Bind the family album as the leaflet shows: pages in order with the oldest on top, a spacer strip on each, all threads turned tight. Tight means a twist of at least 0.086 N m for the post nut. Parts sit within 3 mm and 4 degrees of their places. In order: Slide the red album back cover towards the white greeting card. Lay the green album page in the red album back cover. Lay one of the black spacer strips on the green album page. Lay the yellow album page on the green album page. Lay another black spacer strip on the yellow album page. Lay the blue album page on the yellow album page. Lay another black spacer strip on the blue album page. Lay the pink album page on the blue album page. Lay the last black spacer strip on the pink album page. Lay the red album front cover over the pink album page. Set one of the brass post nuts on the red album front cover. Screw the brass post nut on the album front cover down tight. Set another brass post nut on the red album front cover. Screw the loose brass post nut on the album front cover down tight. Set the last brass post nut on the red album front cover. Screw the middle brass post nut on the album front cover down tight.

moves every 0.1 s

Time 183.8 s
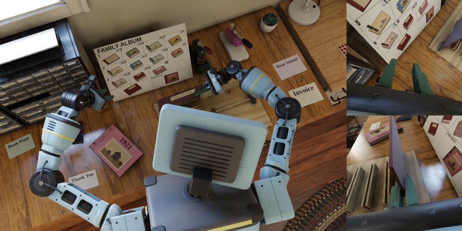C571 R524836390418547468464500593004e613787349 L431810379542579545573500431032e387779280

hold
hold
hold
R502490501e501493500
R504480502e504487498
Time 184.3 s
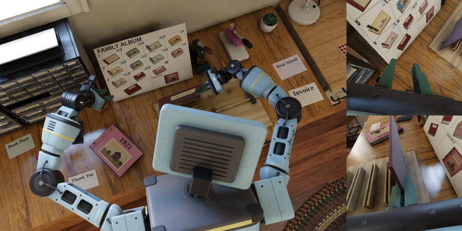C571 R525835390418547468464500593004e614786349 L431810379542579545573500431032e387779280

R508472503e506483497
R511471504500500501500
R512474505
R510480505
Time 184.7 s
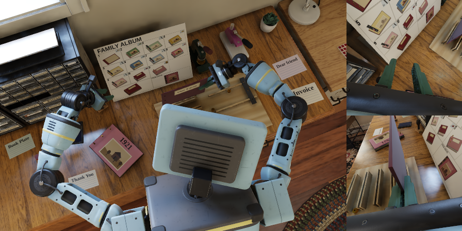C571 R529823392418547468464500593004e616780347 L431810379542579545573500431032e387779280

R505489502
hold
hold
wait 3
B499499500
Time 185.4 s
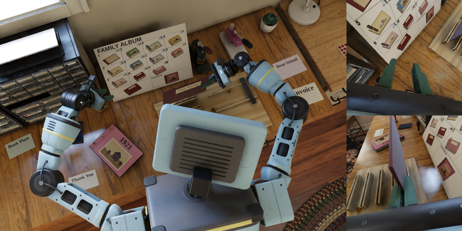C571 R530820392418547468464500593004e617779347 L431810379542579545573500431032e387779280

B499496500
B498492500
B498488500
B497485500
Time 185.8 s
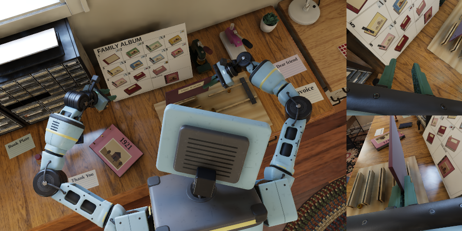C571 R534820392418547468464500593004e620779347 L434810379542579545573500431032e390779280

B496482500
B495479499
B495477499
B495474499
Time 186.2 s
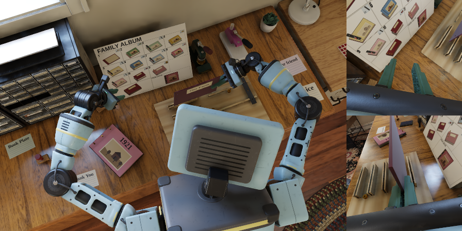C571 R542820392418547468464500593004e629779347 L443810379542579545573500431032e399779280

B494471500
B494469500
B493468500
B493466499
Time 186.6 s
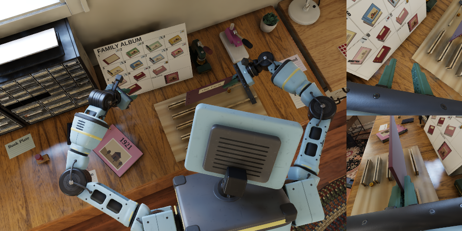C571 R558821392418547468464500593004e643779347 L458810379542579545573500431032e413779281

B493464499
B492462499
B492461500
B492461500
